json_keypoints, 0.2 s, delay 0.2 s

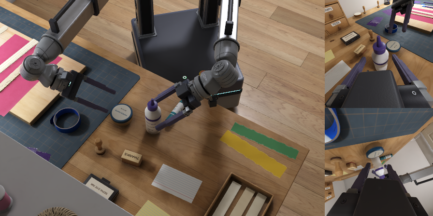R 711 -429 86, 28 80 -53, -74 53 42, 50. L 790 -294 80, 2 -83 -55, -100 -3 1, 80. Camera 1497 -409 1116, -57 11 -81, 21 98 -2
{"right": {"points": [677.8, -525.8, 148.9, 736.7, -448.0, 70.7, 684.9, -410.8, 100.3]}, "left": {"points": [787.5, -194.2, 146.7, 739.7, -295.5, 80.8, 839.6, -293.0, 80.2]}}

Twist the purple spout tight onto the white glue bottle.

{"right": {"points": [677.8, -525.9, 148.7, 736.7, -448.0, 70.6, 685.0, -410.8, 100.2]}, "left": {"points": [798.8, -122.1, 157.5, 764.1, -235.4, 103.9, 862.9, -220.1, 101.2]}}
